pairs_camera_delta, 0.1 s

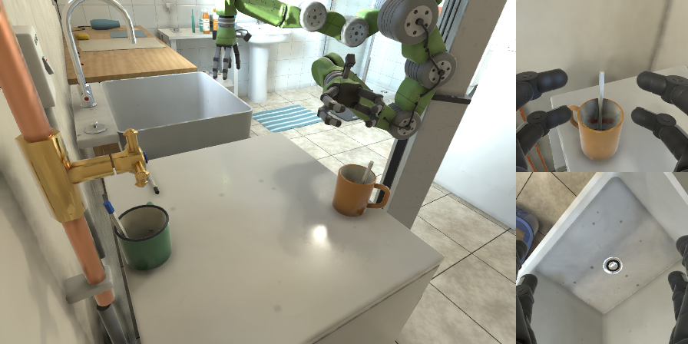R -116 -384 1111, -4 83 56, -27 53 -80, 126, tips 18 -74 147, 18 74 147, -18 74 147, -18 -74 147. L 214 -118 638, 7 67 -74, -100 0 -9, 56, tips 18 36 136, 18 -36 136, -18 -35 136, -18 36 136. Camera 1291, 5 -83 -56

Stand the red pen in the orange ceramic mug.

done
